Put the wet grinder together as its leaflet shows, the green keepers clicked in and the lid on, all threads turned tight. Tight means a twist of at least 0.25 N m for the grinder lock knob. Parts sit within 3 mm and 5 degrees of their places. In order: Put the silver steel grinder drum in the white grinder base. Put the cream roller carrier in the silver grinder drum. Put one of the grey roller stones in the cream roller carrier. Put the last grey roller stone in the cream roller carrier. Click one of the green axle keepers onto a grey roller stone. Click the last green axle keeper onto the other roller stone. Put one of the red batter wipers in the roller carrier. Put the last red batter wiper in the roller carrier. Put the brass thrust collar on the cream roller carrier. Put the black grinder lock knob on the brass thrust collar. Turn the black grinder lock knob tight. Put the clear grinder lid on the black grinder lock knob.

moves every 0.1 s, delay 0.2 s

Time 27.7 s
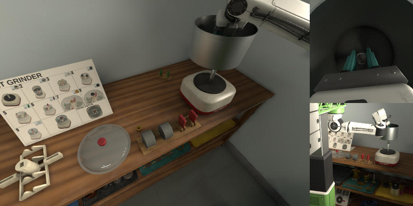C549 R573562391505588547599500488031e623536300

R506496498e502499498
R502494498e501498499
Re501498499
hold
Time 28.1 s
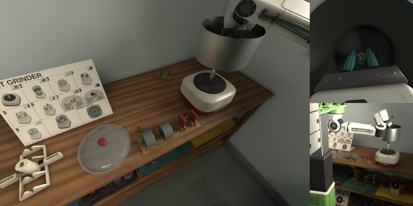C549 R577563391506588547599500488031e625537298

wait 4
R500498499
R500503499
R499511498e500506499
R499516498e500510498
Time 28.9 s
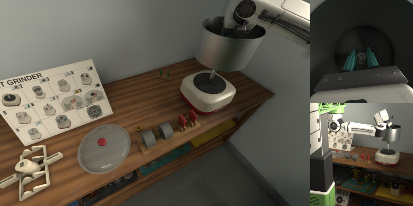C549 R577564391506588547599500488031e625538298

R499519498499500500500e500510498
R500518498e500510498
R500514498e500508498
R500510498e500506498
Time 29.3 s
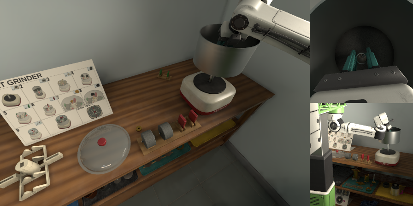C549 R577573391506588546599500488031e625543297

R499505498e500503499
R500501498e501500499
Re500500500
hold
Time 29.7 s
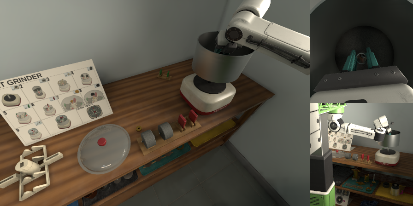C549 R577580391506589546599500487031e624546297

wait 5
R500494498
hold
hold
R500497498
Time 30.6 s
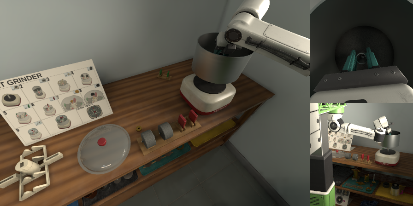C549 R577580391506589546599500487031e624547297

R500501498
R500509498e500506498
R500514499e499509498
R500519499e499511497
R500520498e499510497
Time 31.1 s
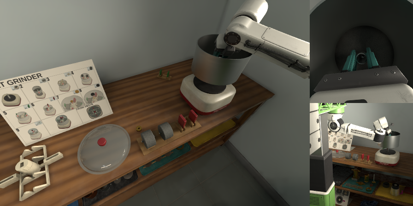C549 R577584390506588546599500487031e624550296

R500519498e499510497
R500518498e499510497
R500513498e499508498
R500508498e499505499
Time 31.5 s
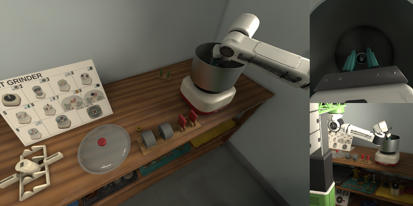C549 R577595391506588546599500487031e623556294

R500502498e500501499
R500499498
hold
R500495499
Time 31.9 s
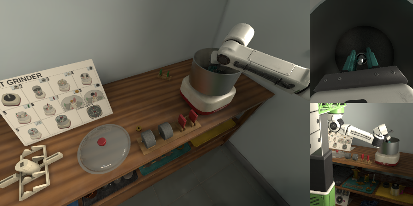C549 R577600390506589546599500487031e623558294

hold
hold
R500500500500500500524
hold
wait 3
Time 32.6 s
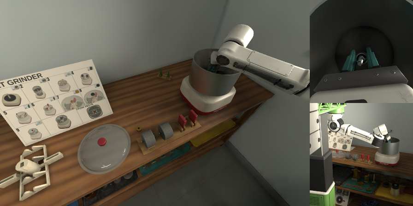C549 R577600391506588547599500487041e623558294

hold
hold
hold
hold
hold
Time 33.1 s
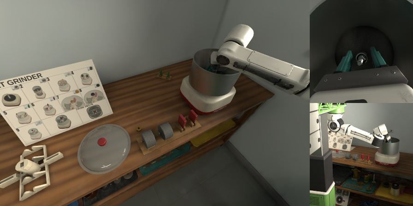C549 R577600391506589546599500488055e623558294

hold
R500500500
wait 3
R500493499
R500485499
R500473500
R499463500
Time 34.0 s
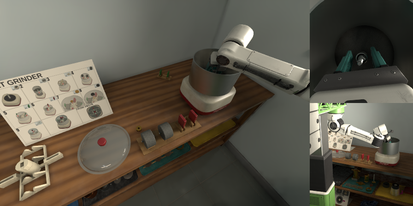C549 R577599391506589546599500487055e623556294

R498457499
R495458497500499500500e503474506
R484466492500496500500
R472476486500493500500
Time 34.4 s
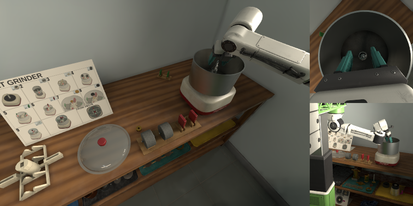C549 R577584390506588546599500488055e624547297

R460487480500491500500
R453493476501489500500
R449498474501488500500
R448500473501487500500
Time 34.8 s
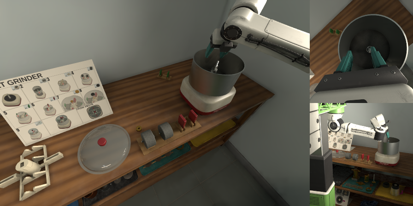C549 R564575384501588547600500498055e623545299

R447503473501487500500e487502512
R448506473500487500500e486501513
R449509474500488501500
R449511474501488501500
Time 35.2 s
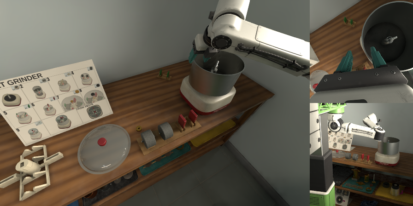C549 R542575372492587548599500517055e617546304

R449512474501487501500
R449513473501487500500
R449513473501487500500
R449513473500487501500
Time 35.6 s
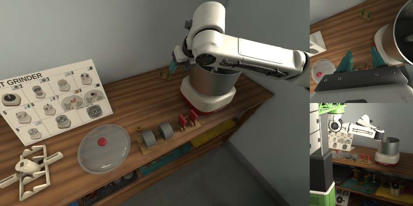C549 R520580361483587547594500534055e608549310

R449513474500488501500
R449513473501488501500
R449513473501487500500
R450512473501487501515
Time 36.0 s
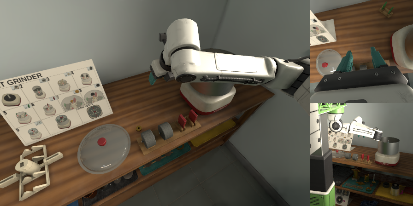C549 R499586350474586544586500551055e595553316

R450513473501487501500
R450513473501488501500
R449513473500488501500
R449512473500487501500
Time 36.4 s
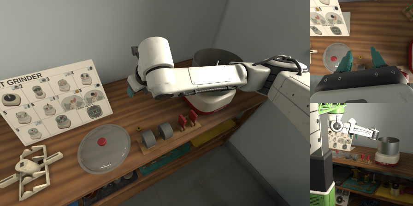C549 R478591339466586539575500566055e579556321

R450512473501487501500
R450512472501487501500
R450513472500487501500
R450513473500487501500
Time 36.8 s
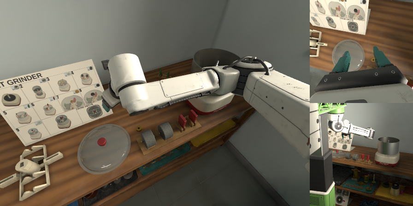C549 R456597327459585533562500578070e562558323

R450512473501488501500
R450512472501488502500
R450512472500487502500
R450512473500487501500
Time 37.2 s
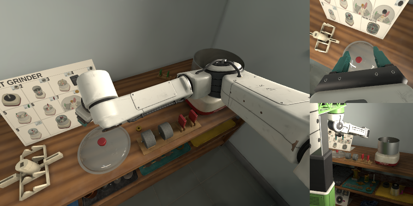C549 R435602316453584525547499588070e543560321

R450512473500488501500
R450512472500488502500
R450512472500487502500
R450512472501487501500
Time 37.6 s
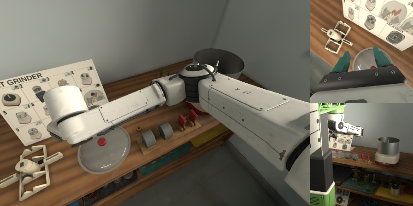C549 R414608304448584516530500595070e525560316

R451512473501488501500
R451511473500488502500
R451511474500488502500
R453511474500488502500
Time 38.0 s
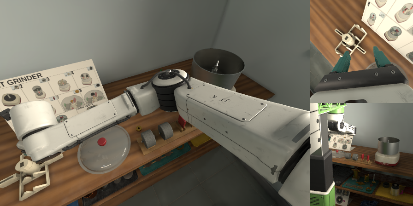C549 R393614292445583507512500599070e506559307

R461509478500490501500
R471506485500492501500
R483502492
R492500497500498501500
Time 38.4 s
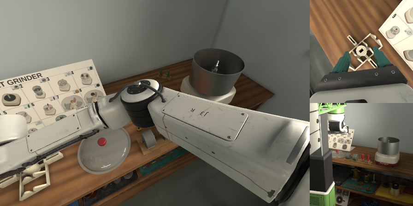C549 R375618281444582498496500600070e491557294

hold
hold
hold
hold
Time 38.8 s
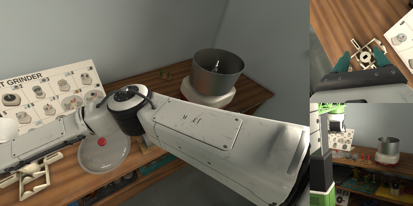C549 R372619280443582496493500600070e490557292

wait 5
R500504501
R499508502500501500500
R499516504
R498521504
R499524503
